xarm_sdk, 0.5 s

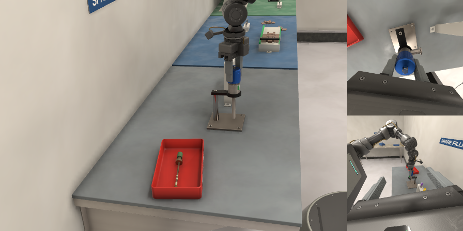R 395 -175 444, 21 97 -15, 96 -16 25, 110. L 540 192 178, 0 0 -100, -47 -88 0, 43. Camera 438 1433 662, 22 -87 -45, -97 -22 -6
right.set_servo_cartesian([395.3, -175.2, 444.0, 121.6, -73.3, 137.5])
right.set_gripper_position(850)
left.set_servo_cartesian([540.5, 192.3, 177.7, 179.9, -0.1, -28.1])
left.set_gripper_position(334)

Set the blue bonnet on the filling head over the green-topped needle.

right.set_servo_cartesian([395.8, -175.7, 443.5, 121.6, -73.3, 137.4])
left.set_servo_cartesian([541.3, 191.5, 176.4, 180.3, 0.1, -92.2])
left.set_gripper_position(257)
